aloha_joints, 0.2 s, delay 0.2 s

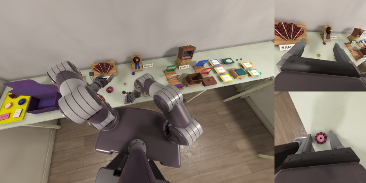R joints -44 62 44 66 117 27 14, 306 177 20, -4 52 -86, 100 9 0, 57. L joints 50 1 84 88 -64 -65 -159, 415 332 266, 91 -17 -37, -9 -97 23, 94. Torso joints 852. Camera 3 13 906, 43 7 -90, 16 -99 0
[0.876, 0.020, 1.464, 1.528, -1.109, -1.133, -2.768, 1.00, -0.775, 1.077, 0.769, 1.151, 2.046, 0.466, 0.236, 0.60, 0.852]

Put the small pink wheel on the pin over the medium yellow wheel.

[0.876, 0.020, 1.464, 1.527, -1.109, -1.133, -2.768, 1.00, -0.774, 1.077, 0.770, 1.150, 2.047, 0.466, 0.235, 0.37, 0.852]
